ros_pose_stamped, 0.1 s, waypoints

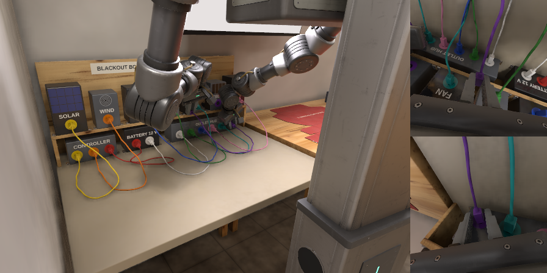R 634 -151 39, 47 -40 -79, -13 85 -51, 25. L 545 95 156, 54 -7 -84, -15 97 -18, 14. Base. Camera -355 434 437, 84 -38 -38, -40 -92 2
right_pose: {position: {x: 0.6341, y: -0.1507, z: 0.0387}, orientation: {x: -0.124, y: 0.937, z: -0.241, w: 0.219}}
right_gripper: {position: 0.0248}
left_pose: {position: {x: 0.5451, y: 0.0953, z: 0.1555}, orientation: {x: -0.096, y: 0.953, z: -0.065, w: 0.279}}
left_gripper: {position: 0.0138}
base: {forward: 0.0000, left: 0.0000, turn_left: 0.000}

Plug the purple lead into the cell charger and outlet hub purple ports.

right_pose: {position: {x: 0.6081, y: -0.1435, z: 0.0596}, orientation: {x: -0.124, y: 0.938, z: -0.240, w: 0.219}}
left_pose: {position: {x: 0.5448, y: 0.0953, z: 0.1557}, orientation: {x: -0.097, y: 0.954, z: -0.061, w: 0.278}}
left_gripper: {position: 0.0000}
base: {forward: 0.0003, left: 0.0000, turn_left: 0.001}
